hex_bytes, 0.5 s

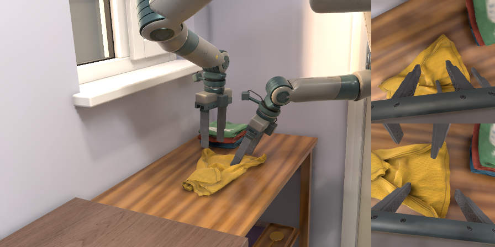R 161 486 1292, -41 88 24, 49 -1 87, 116. L 65 425 1290, -6 100 4, 69 2 73, 67. Base. Camera 1285, -1 27 96, 100 5 0

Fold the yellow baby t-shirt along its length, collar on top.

8008008008008008001756D05E275B7E37BCB38967800800800
